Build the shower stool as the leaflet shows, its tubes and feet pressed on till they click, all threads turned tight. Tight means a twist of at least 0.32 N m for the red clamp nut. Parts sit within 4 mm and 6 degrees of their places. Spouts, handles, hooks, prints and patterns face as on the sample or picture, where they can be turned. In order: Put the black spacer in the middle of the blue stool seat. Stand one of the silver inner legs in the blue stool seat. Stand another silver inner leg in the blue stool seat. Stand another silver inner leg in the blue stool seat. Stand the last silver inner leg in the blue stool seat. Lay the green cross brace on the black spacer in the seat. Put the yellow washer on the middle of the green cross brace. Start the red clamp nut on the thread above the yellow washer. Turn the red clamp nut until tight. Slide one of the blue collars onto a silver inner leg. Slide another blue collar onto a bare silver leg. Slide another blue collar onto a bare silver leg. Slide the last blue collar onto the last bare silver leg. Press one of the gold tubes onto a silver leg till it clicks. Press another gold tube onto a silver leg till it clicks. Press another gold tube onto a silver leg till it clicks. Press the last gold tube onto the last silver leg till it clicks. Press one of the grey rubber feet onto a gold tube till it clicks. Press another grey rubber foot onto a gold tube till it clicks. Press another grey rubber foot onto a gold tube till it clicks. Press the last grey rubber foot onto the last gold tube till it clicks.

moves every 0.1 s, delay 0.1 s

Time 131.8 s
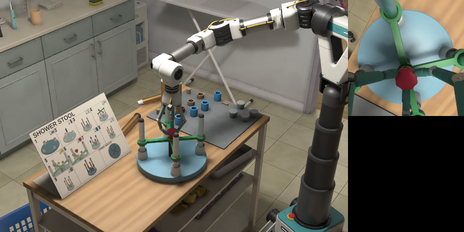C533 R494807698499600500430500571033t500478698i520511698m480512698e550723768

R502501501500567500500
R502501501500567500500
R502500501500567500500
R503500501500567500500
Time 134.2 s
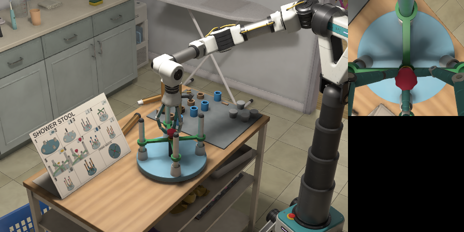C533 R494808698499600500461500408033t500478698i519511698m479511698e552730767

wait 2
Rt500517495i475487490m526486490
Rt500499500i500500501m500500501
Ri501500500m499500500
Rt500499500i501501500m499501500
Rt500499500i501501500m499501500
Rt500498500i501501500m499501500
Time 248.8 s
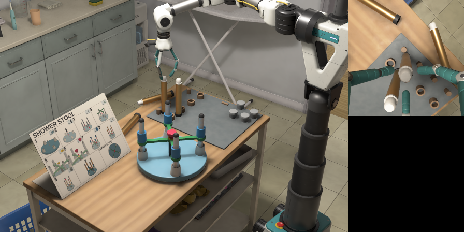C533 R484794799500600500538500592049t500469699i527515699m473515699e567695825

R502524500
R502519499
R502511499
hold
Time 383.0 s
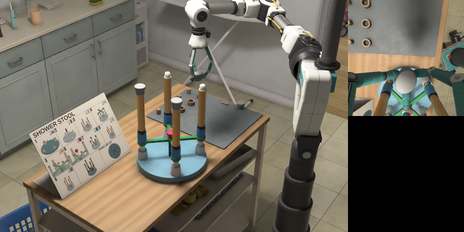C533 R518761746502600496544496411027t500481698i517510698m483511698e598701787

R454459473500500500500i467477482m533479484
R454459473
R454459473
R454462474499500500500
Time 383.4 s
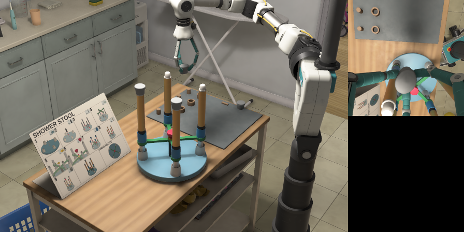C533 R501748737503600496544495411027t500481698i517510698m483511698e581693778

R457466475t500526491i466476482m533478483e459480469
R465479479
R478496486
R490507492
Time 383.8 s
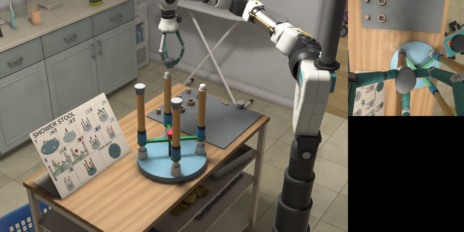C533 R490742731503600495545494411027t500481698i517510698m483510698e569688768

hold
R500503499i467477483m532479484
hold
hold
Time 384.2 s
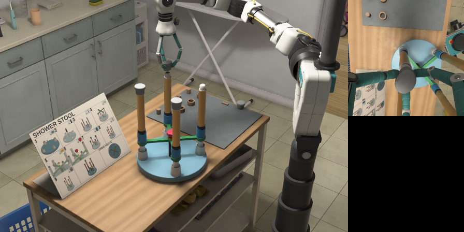C533 R489744731502600495544494411027t500481698i517510698m483510698e568689768

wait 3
R503499499
hold
hold
R502498498
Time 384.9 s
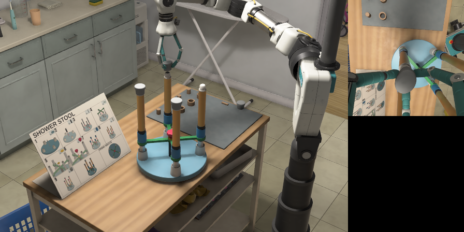C533 R490744731502600495544494411027t500481698i517510698m483510698e568689769

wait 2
R501503496t500525491i468477483m531478484
R501508495
R501511495
R501512497t500528491i466476482m534478483
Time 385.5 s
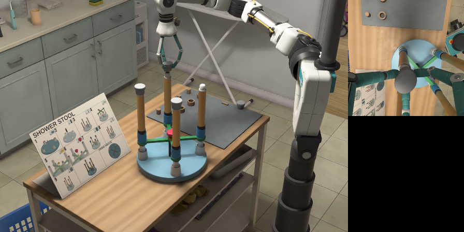C533 R490746730503600495544494411028t500480698i518508698m482509698e568690769

R501512498t500530489i463476480m536477481
R501513499t500531488i461477479m537477480
R501513499t500531489m537477481
R501513499t500532488i460477479m538476480
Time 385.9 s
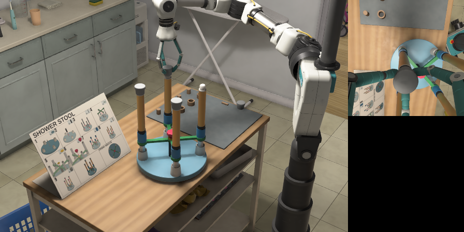C533 R490751730503600495544494411030t500479698i519509698m481510698e568692769

R501512499t500534487i458475477m540475478
R501512499m541474478
R501513499t500535487i456474476m542473477
R501514499t500536486i455473475m543472476
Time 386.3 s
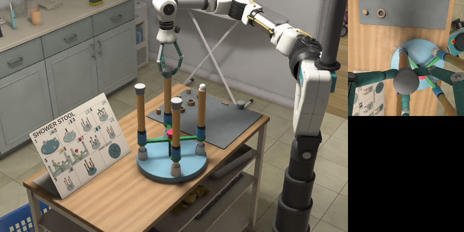C533 R490753730501600495545495411030t500479698i520510698m481510698e568693770

R501514500t500539483i453475475m546474475
hold
Rt500539483i452473474m547473474
Rt500539483i451472473m548471473
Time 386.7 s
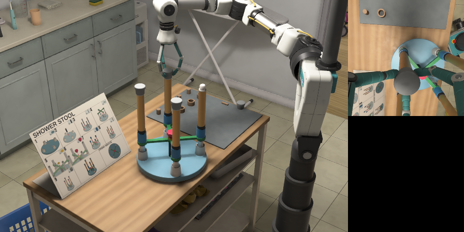C533 R490753730501600495545495411030t500480697i520511698m481512698e568693770

Rt500539483i450471472
Rm548471472
R501509499
R501505499
R501501499
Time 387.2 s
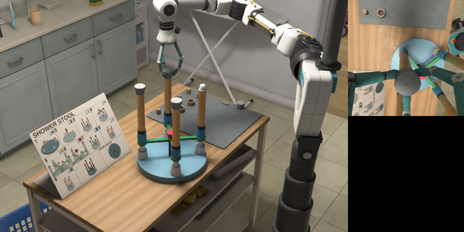C533 R490753730502600495544494411030t500481697i520511698m481512698e568693770

R501497499
R501495499
hold
hold
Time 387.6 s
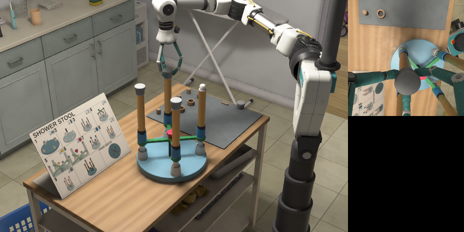C533 R489753730503600495544494411030t500481697i520511698m481512698e568693769

hold
Rt500530489i461477481m538477482
R502497497t500510497i486492496m514492496
R502498496t500499500i500500501m499500500
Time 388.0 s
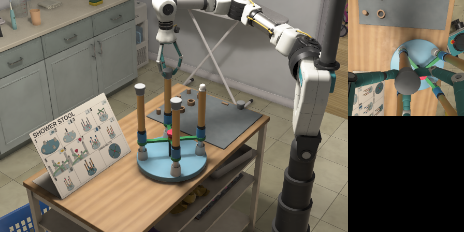C533 R489752730503600495544494411032t500480697i520512699m481512699e568693770

R502497496i501501500m499501500
R502489497t500500499i501501499
R502478498t500500499i501501499m499501499
R506462501t500496500i505503500m496503500
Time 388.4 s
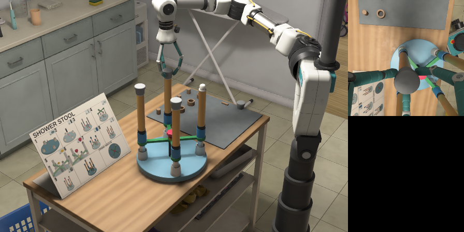C533 R489750730503600495544494411042t500474698i525514699m477515699e568692769

R513453507t500488501i509505500m490505500
R527470519501500501500t500486501i509505500m490505500
R539494531t500492501m493503500e538503526
R547513539501500500500i501501500m498500500
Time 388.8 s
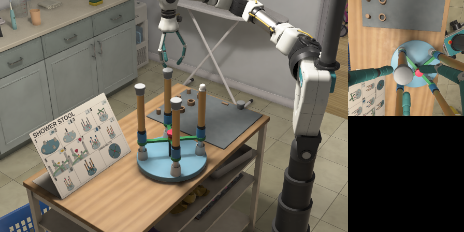C533 R496740735502600496545495411064t500461699i533519699m467520699e575689773

R550522541
R550525540
R549527539501500500500
R549526538
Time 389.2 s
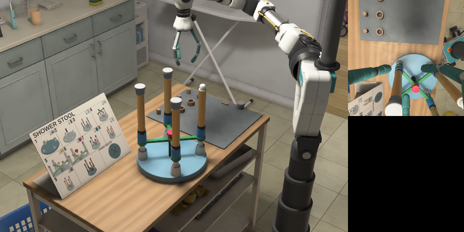C533 R511747748501600496544496411064t500462699i533519699m467519699e593696784

R550526538
R550525538
R550526539501500500500
R550526539
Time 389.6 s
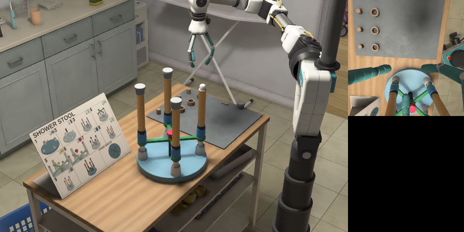C533 R527756762501600496545497411064t500462699i533519699m467519699e613704790

R550526539
R550526539
R549526539501500500500
R549526539
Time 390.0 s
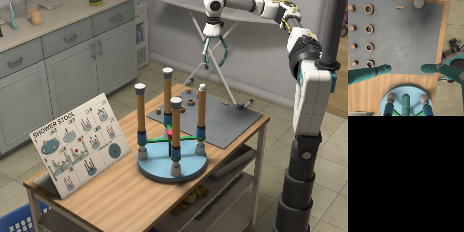C533 R544766776500600497545497411064t500462699i533519699m467519699e632712791

R549526539502500500500e553523491
R549526539
R549526538
R548530537
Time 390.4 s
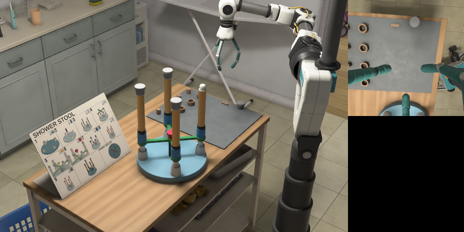C533 R561775790500600498545499411064t500462699i533519699m467519699e650719788

R546534536501500500500
R542541533e536514485
R538547529e530513486
R531553524e524511488
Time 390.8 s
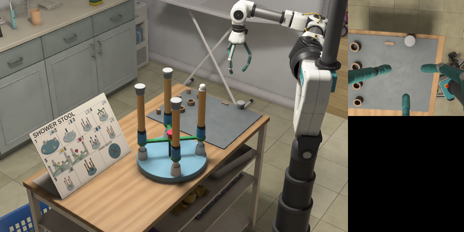C533 R576788803500600499545499411064t500462699i533519699m467519699e664724783

R525558519e517509491
R518562513e508507495
R512565508501500500500e502506498
R506563504e494505502
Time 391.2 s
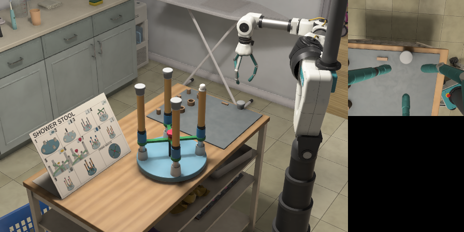C533 R584808810500600499545499411064t500462699i533519699m467519699e668727781

R502558501e491503504
R501546499e490504504
R501533498
R500518498
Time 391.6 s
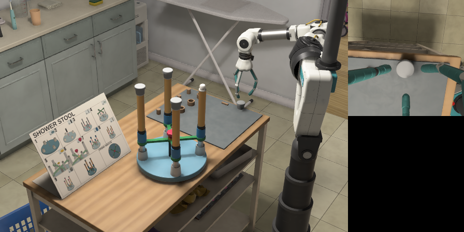C533 R585828811501600499545499411064t500462699i533519699m467519699e665728782

hold
hold
hold
R501498499
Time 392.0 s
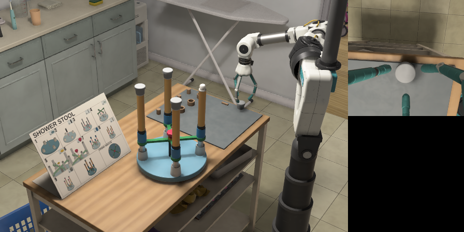C533 R585831811500600500545500411064t500462699i533519699m467519699e664728782

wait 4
R499499499
hold
hold
R500498498
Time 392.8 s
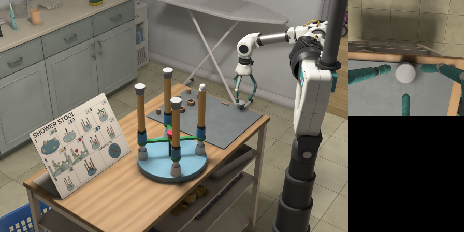C533 R584831811500600500545500411064t500462699i533519699m467519699e664728782

hold
hold
R501505499
R501511499
R501518498
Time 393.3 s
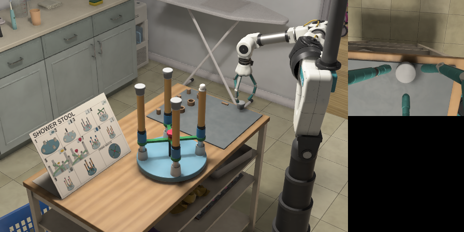C533 R585833811500600499545499411064t500462699i533519699m467519699e664728782

R500520498
R500519498e488494506
R500515499e488493506
R501509499
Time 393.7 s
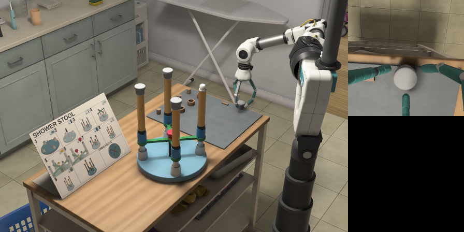C533 R585840811500600500545499411064t500462699i533519699m467519699e660726784

hold
hold
hold
Rt500502500i498499500m502499500
Rt500508500i493496500m507496500
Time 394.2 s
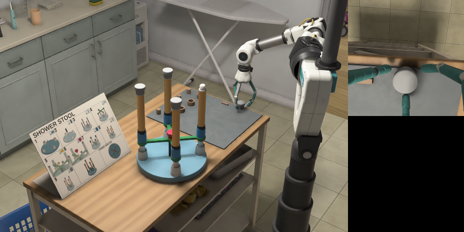C533 R585841811500600500545500411061t500463699i532519699m468519699e660726784

Rt500511500i490494500m510494500
Rt500511500i490494500m510494500
Rt500505500i496497500m505497500
Rt500510497i487492496m513493496
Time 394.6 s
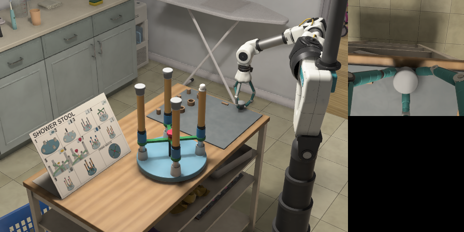C533 R585841811500600500545500411038t500475699i522513699m478513699e660726784

Rt500525492i469482487m531482487
Rt500538483i453473474m547473474
Rt500538483i451472472m549472472
Rt500536485m548471473
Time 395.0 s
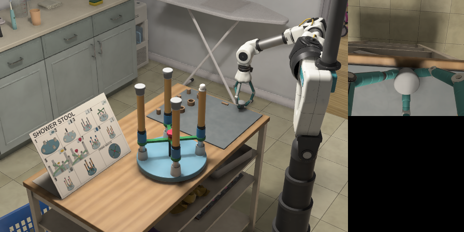C533 R585841811500600500545500411029t500482696i518512698m481512698e660726784

Rt500533487i452471472m548471473
hold
Rm548474473
Ri455474474
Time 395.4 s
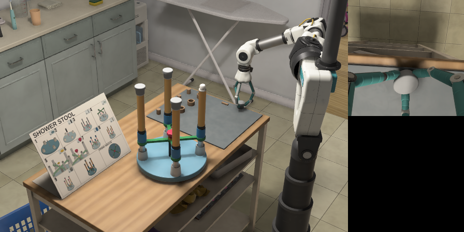C533 R585841811500600500545500411025t500482695i516509697m481510698e660726784

Rt500526491i463479481m541479479
R500493498t500520494i469483485m535482484
R500483498
R498469494
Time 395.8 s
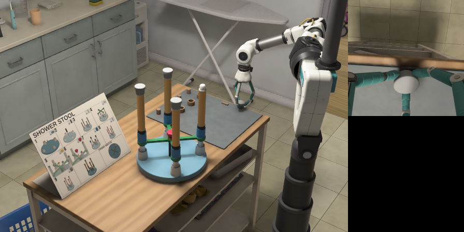C533 R585839811500600500545499411026t500481696i516509698m482511698e660726784

R494455487e512500495
R488448476
R481448464t500523492i465483483m537479482
R476452455t500528490i461480480m541476479
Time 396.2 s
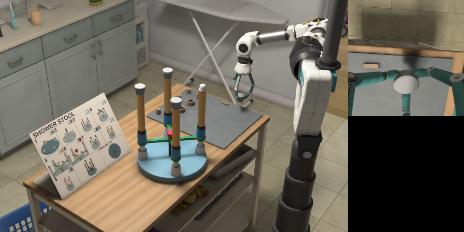C533 R580821802500600500545500410027t500481696i516509698m482511698e664725783

R474455451t500532487i456478476m546474474e489496505
R473456449499500499500t500533486i454476474m548473472e485496507
R473456449m548472472e481498508
R473456449i454477474
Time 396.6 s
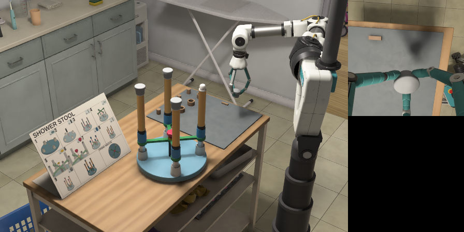C533 R572809787500600500545500410025t500483696i516509697m482511698e660723785

R473456449
R473456449498500500500t500531488
R473457448
R473457449
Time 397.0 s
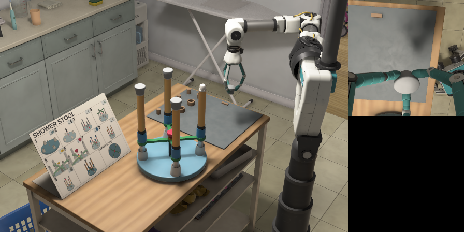C533 R562792768500600498544498410025t500483696i516509697m482511698e650720788

R473457449499500499500
R473456449
R473456448
R474456448t500530488i454478473m548471471
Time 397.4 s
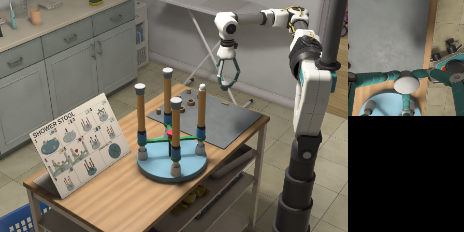C533 R553779753501600498544498410025t500483696i515509697m482511698e632713791

R474456448499500500500
R474456449e449472496
R474457449498500500500
R474456449i455478475
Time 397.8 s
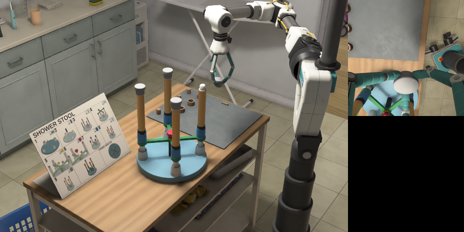C533 R543763733501600497544497410024t500483696i514510697m481510698e613703790

R474457449
R474456449499500499500t500527490i459480478m546474474
R474456448t499519495i468485485m538479481
R474459449t499522493i465483482m541478478e454469476
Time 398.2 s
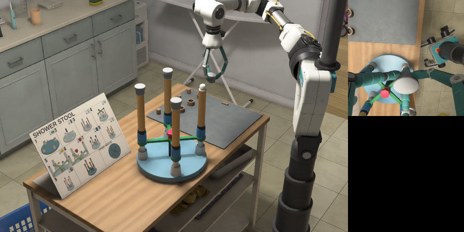C533 R534748716502600496544496410025t500482697i514510697m481510698e594692783

R475462451t499527490i460480479m546476475e458471474
R480475459t499532487i456478475m550474471e469479479
R487494472t499531488i457478476m549474471
R494507485499500501500t499527490i460481479m546475474
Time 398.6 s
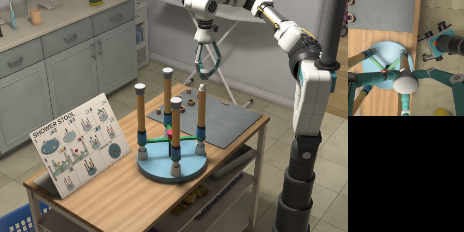C533 R527742703503600496544495410025t500483696i514510697m481510698e580683775

Rt499519494i469486486m537480482
Rt499517495i471487488m535481483
Rt499517495i472487488
R501499498t499518495m535482483
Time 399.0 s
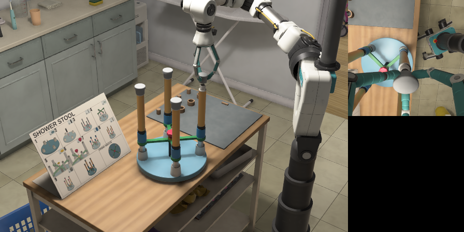C533 R526743703502600495544495411026t500481697i515510697m481510698e580684775

hold
hold
Rt499518494i472488488
hold
R502499498t499517495i473489489m534482484
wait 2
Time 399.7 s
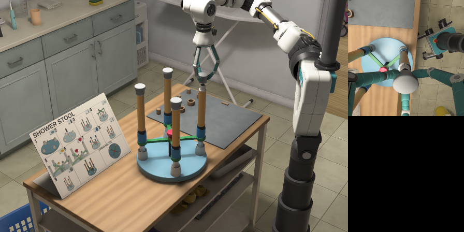C533 R526744703502600495544495411027t500481697i516510697m481510698e580684775

hold
R501504499500500499500
R501509499
R501513499
